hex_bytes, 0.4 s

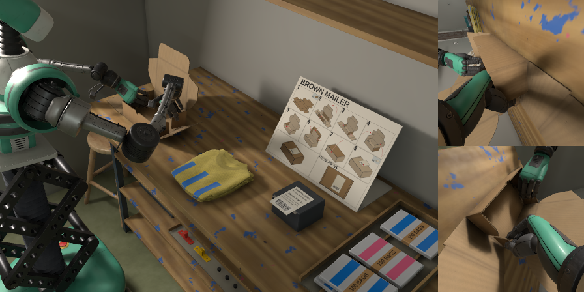R -168 1001 1613, 34 93 12, -62 13 77, 0, tips 15 39 124, 22 51 126, 1 51 125, -13 51 122, -27 49 109. L -314 1030 1775, 60 62 51, -53 -17 83, 0, tips 10 -37 124, 21 -54 126, 4 -50 126, -12 -49 121, -27 -49 110. Base. Camera 1060, 0 58 82, 100 0 0

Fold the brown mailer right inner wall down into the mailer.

88B8268497F85F380BFFF800800800800800800800800800800800800800800800800800800800800800FFF8008008008008008008008008007F37F57FF800800800800800800
